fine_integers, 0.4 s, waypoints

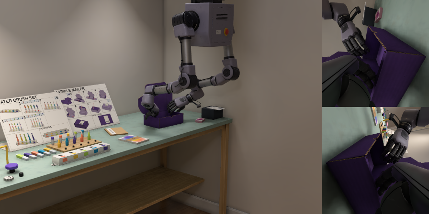R 345 -90 60, 67 4 -74, 9 99 13, 46, tips 15 16 124, 23 77 125, 5 78 125, -14 78 121, -35 78 109. L 370 138 61, 65 -16 -74, 13 99 -11, 46, tips 15 -16 124, 23 -77 125, 5 -77 125, -14 -77 122, -35 -78 109. Base. Camera -1494 2268 693, 63 -76 -19, -77 -64 0
34528,-8986,6029,1760,24018,1165,4620,1481,1630,12405,2323,7737,12541,500,7763,12495,-1354,7789,12148,-3463,7833,10924,37022,13766,6096,1073,24118,-1866,4628,1469,-1594,12400,2321,-7707,12529,500,-7735,12516,-1350,-7748,12170,-3461,-7823,10940,0,0,0

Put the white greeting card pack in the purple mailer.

32302,-9337,9753,2563,25092,2144,4640,1488,1590,12405,2341,7762,12543,500,7778,12491,-1375,7808,12148,-3478,7854,10922,34851,14710,9697,312,25369,-2616,4715,1476,-1556,12401,2317,-7764,12529,500,-7786,12516,-1370,-7707,12168,-3496,-7838,10939,12,1,0
